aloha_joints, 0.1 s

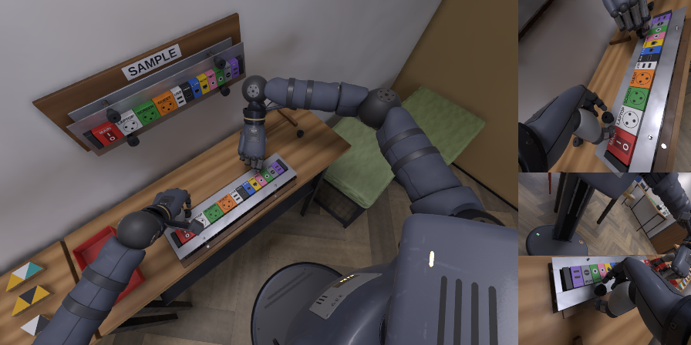R joints 91 23 -92 70 128 -92 -95, 517 -68 67, 0 0 -100, -79 61 0, 20, tips 15 22 124, 15 71 125, 6 43 74, -10 41 65, -21 40 58. L joints 83 64 -83 122 73 -59 26, 488 192 65, -1 0 -100, -81 58 1, 21, tips 15 -22 125, 15 -72 126, 6 -44 74, -10 -41 66, -21 -39 59. Torso joints 545. Base. Camera 181 132 711, 41 -25 -88, -54 -84 -2
[1.452, 1.125, -1.446, 2.133, 1.273, -1.026, 0.453, 0.22, 0.015, -0.022, 0.125, 0.015, -0.072, 0.126, 0.006, -0.044, 0.074, -0.010, -0.041, 0.066, -0.021, -0.039, 0.059, 1.583, 0.396, -1.605, 1.216, 2.237, -1.606, -1.666, 0.21, 0.015, 0.022, 0.124, 0.015, 0.071, 0.125, 0.006, 0.043, 0.074, -0.010, 0.041, 0.065, -0.021, 0.040, 0.058, 0.545, 0.000, 0.000, 0.000]

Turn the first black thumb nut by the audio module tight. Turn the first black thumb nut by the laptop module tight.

[1.449, 1.060, -1.444, 2.221, 1.004, -1.261, 1.018, 0.22, 0.015, -0.022, 0.125, 0.015, -0.072, 0.126, 0.006, -0.044, 0.075, -0.010, -0.040, 0.065, -0.022, -0.039, 0.060, 1.582, 0.378, -1.605, 1.196, 2.228, -1.639, -1.706, 0.21, 0.015, 0.022, 0.124, 0.015, 0.071, 0.125, 0.006, 0.044, 0.074, -0.010, 0.040, 0.065, -0.021, 0.039, 0.059, 0.545, 0.000, 0.000, 0.001]
